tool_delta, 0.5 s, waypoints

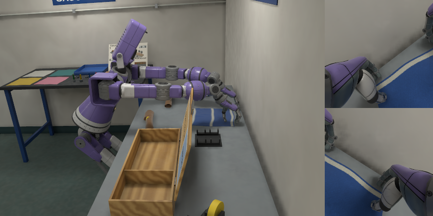R 360 743 1623, 0 100 0, 99 0 -17, 44, tips 15 17 124, 21 76 126, 4 77 125, -13 77 122. L 397 742 1827, 0 100 0, -99 0 17, 44, tips 15 -17 124, 21 -76 125, 4 -76 125, -12 -77 122. Base. Camera 1628, -2 37 93, 100 6 0

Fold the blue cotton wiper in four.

R500500510500500500501t500500500i500500500m500500500r500500500 L500500510500500500499t500500500i500500500m500500500r500500500
